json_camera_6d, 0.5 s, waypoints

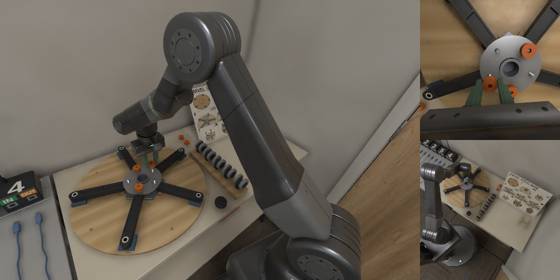R -233 91 757, -8 79 61, -75 36 -56, 29. Base. Camera 641, 9 -79 -61
{"arm": {"position": [-0.233, 0.091, 0.757], "rotation": [0.660, 0.503, -0.559, -0.747, 0.355, -0.562], "gripper": 0.029}, "base": [0.000, 0.000, 0.000]}

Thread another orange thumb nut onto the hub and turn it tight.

{"arm": {"position": [-0.232, 0.099, 0.762], "rotation": [0.663, 0.502, -0.555, -0.743, 0.357, -0.565], "gripper": 0.015}, "base": [0.000, 0.000, 0.000]}
